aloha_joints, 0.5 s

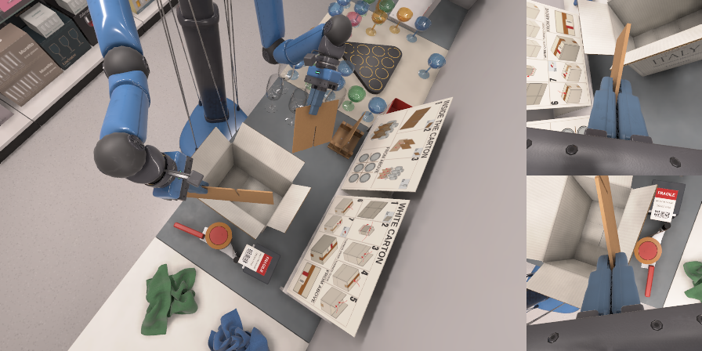R joints -8 65 54 27 -109 125, 726 -24 507, 6 44 -90, 97 -25 -6, 6. L joints 33 12 132 41 -109 100, 505 326 446, 67 -31 -67, -73 -39 -56, 6. Torso joints 822. Base. Camera 908 56 1105, -30 12 -94, 16 98 7
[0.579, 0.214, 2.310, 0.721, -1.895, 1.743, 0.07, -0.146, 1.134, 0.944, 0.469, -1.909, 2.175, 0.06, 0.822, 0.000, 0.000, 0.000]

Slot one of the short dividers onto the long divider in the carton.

[0.582, 0.214, 2.308, 0.724, -1.894, 1.740, 0.00, -0.174, 0.884, 1.183, 0.716, -1.837, 2.249, 0.00, 0.822, 0.000, 0.000, 0.000]
